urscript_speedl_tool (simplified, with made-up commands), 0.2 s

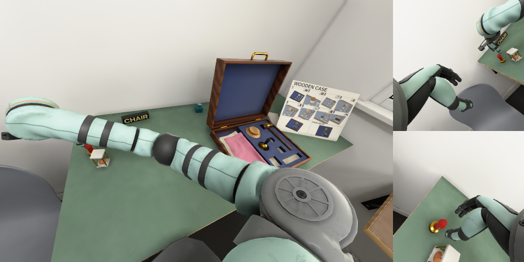R -332 409 307, 1 100 1, -18 -1 98, 42, tips 12 12 105, 18 66 105, 4 66 105. L -448 245 8, -9 97 25, 32 26 -91, 49, tips 12 -8 105, 18 -70 105, 3 -70 105. Base. Head -41 35. Camera 505, 12 71 70, 99 -16 0

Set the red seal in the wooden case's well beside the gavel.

right: speedl(in_tool([0.042, -0.004, 0.015, 0.02, 0.01, 0.03]), a=5)
right: rq_move(123)
right: set_thumb([0.000, 0.000, 0.000])
right: set_index([0.000, 0.000, 0.000])
right: set_middle([0.000, 0.000, 0.000])
left: speedl(in_tool([0.000, 0.000, 0.000, 0.00, 0.00, 0.00]), a=5)
left: rq_move(102)
left: set_thumb([0.000, 0.000, 0.000])
left: set_index([0.000, 0.000, 0.000])
left: set_middle([0.000, 0.000, 0.000])
set_base([0.000, 0.000, 0.00])
set_head([0.00, 0.00])
